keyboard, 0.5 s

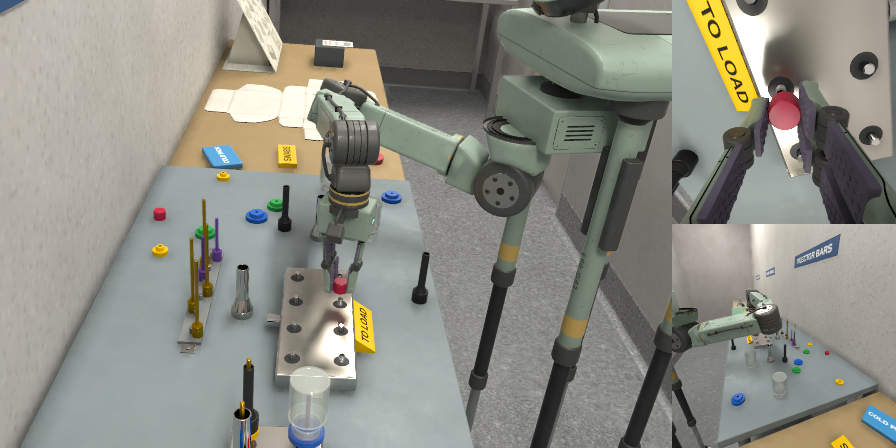R 56 642 1003, 0 100 0, -96 0 28, 22. Base. Camera 715, 3 47 88, 100 -7 0

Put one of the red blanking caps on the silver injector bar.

> d2 f2 s4 q2 x22
